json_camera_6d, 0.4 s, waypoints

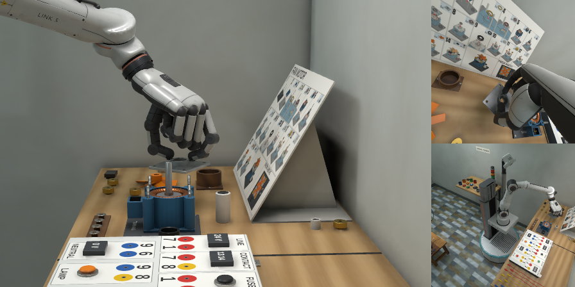R -70 36 1387, 0 98 19, 95 6 -31, 16, tips 24 40 155, 26 90 157, 9 64 89, -14 60 80, -31 60 72. Base. Camera 390, 0 -98 -19
{"arm": {"position": [-0.070, 0.036, 1.387], "rotation": [0.318, -0.177, 0.931, 0.948, 0.061, -0.312], "gripper": 0.016, "thumb": [0.024, 0.040, 0.155], "index": [0.026, 0.090, 0.157], "middle": [0.009, 0.064, 0.089], "ring": [-0.014, 0.060, 0.080], "little": [-0.031, 0.060, 0.072]}, "base": [0.000, 0.000, 0.000]}

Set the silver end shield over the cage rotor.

{"arm": {"position": [-0.081, -0.012, 1.252], "rotation": [-0.144, -0.185, 0.972, 0.990, -0.024, 0.142], "gripper": 0.001, "thumb": [0.026, 0.057, 0.148], "index": [0.028, 0.074, 0.149], "middle": [0.009, 0.064, 0.089], "ring": [-0.014, 0.061, 0.080], "little": [-0.031, 0.060, 0.072]}, "base": [0.000, 0.000, 0.000]}
